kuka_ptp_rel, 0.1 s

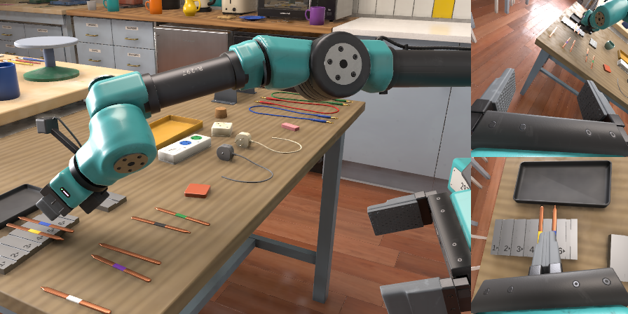R joints -14 85 22 123 -42 53, 941 18 848, 72 -18 -67, -24 -97 0, 0. L joints 32 25 140 137 54 6, 493 301 944, 91 -22 -36, -14 -96 25, 94. Camera 659 683 1214, -3 -92 -39, -100 3 1

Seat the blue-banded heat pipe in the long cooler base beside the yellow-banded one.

R: PTP_REL {A1 -0.70, A2 -2.02, A3 2.24, A4 -0.83, A5 -0.46, A6 1.46}
R: GRIP(40.0)
L: PTP_REL {A1 -0.01, A2 0.03, A3 -0.05, A4 0.00, A5 -0.03, A6 0.02}
